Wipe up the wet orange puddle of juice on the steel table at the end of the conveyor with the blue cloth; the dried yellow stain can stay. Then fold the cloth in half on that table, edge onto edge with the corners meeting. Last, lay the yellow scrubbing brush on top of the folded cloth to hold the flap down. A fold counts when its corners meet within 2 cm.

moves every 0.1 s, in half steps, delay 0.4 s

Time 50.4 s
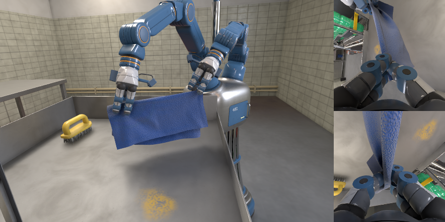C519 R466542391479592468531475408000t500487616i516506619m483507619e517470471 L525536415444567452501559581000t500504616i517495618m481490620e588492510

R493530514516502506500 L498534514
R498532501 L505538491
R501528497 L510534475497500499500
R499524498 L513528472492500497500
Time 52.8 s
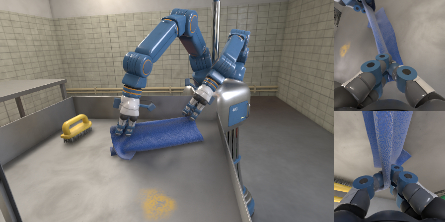C519 R463565401471595490532499405000t500486616i516506619m483506619e519480463 L521562426438573470497536593000t500504616i517495618m481490620e589499507

R514472460487498482500 L514446460473500490500
R519476456484498481500 L518446454470500488500
R519476456484498481500 L518450454468500489500
R518484454483498484500 L518466454472500491500
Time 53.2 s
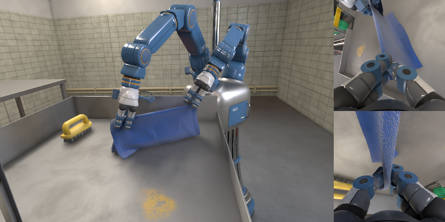C519 R463558400473595483532492406000t500487616i516506619m483507619e518475467 L522550423441571461498547589000t500504616i517495618m481490620e589492510

R517496452483498488500 L519482451473500490500t500491494
R519502451484498490500 L519492451474498492500
R519500451484498490500 L518494454476498491500
R513500461485498492500 L514494465479500492500
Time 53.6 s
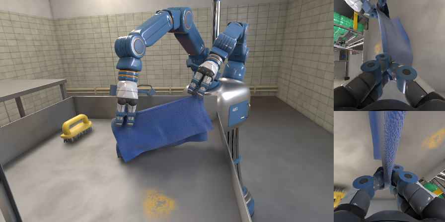C519 R467553391487595472531478408000t500487616i516506619m483507619e514477468 L525539414446565447503564577000t500504616i517495618m480490620e588490511

R510500473486498493500 L510496475484500494500
R505500487 L507498486
R500500496
hold
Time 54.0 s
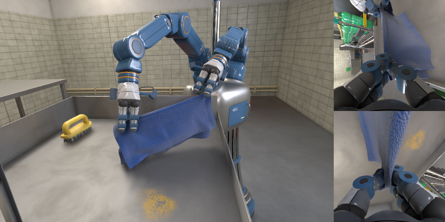C519 R472553379496592460530463412000t500487616i516507619m483507619e512482465 L529537402450557435508578562000t500503615i517495618m480490620e587497509

hold
hold
hold
hold
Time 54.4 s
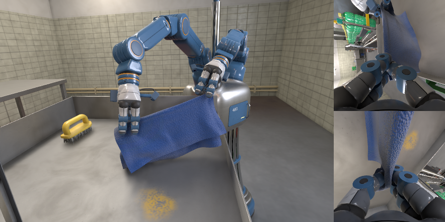C519 R473553376498590456529458414000t500487616i516507619m483507619e511484465 L530536400451555432509581558000t500503615i517495618m480490620e587500508

hold
hold
hold
hold
